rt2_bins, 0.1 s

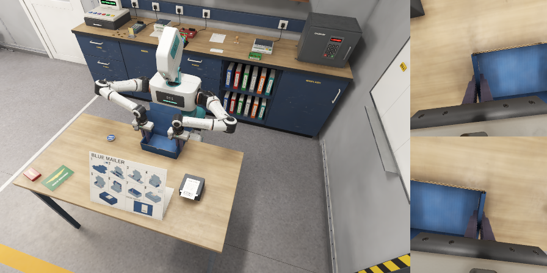R 380 -85 827, 1 0 -100, 0 -100 0, 9. L 380 155 829, 0 0 -100, -1 -100 0, 9. Base. Camera 1188 551 1952, -64 -18 -75, -30 95 3

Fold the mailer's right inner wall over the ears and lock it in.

0 128 128 128 128 128 128 245 128 128 124 128 128 128 243 128 128 128
